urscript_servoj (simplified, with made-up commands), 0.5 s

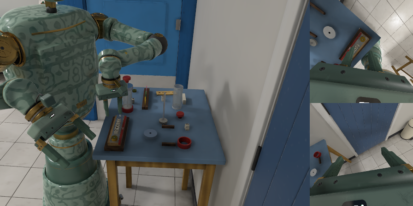R joints 39 79 -33 134 69 -69 -116, 482 -317 265, 76 16 -63, 20 -98 0, 110. L joints 88 11 -89 111 120 -113 -78, 345 -18 175, 1 1 -100, -57 -82 -1, 40. Torso joints 384. Base. Camera 916 -657 717, -44 74 -51, 85 53 3
right: servoj([0.6776, 1.3724, -0.5758, 2.3317, 1.2077, -1.1967, -2.0205])
right: rq_move(0)
left: servoj([1.5343, 0.1906, -1.5534, 1.9318, 2.0988, -1.9779, -1.3657])
left: rq_move(162)
set_torso([0.384])
set_base([0.000, 0.000, 0.0000])

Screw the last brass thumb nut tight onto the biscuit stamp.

right: servoj([0.6768, 1.3730, -0.5757, 2.3330, 1.2058, -1.1963, -2.0187])
left: servoj([1.5340, 0.1916, -1.5533, 1.9335, 2.0978, -1.9773, -1.3656])
set_base([-0.062, 0.061, 0.1611])
